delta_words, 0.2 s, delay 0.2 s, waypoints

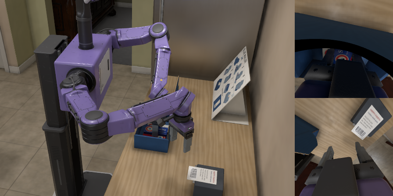R 154 851 1006, 3 100 1, 56 -1 -83, 72. L 72 1002 1279, 0 100 0, -19 0 -98, 54. Base. Camera 1031, 2 54 84, 100 -3 0

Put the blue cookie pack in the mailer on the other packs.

R right 0 L up 16 tipaway 0 open 12 B500500500
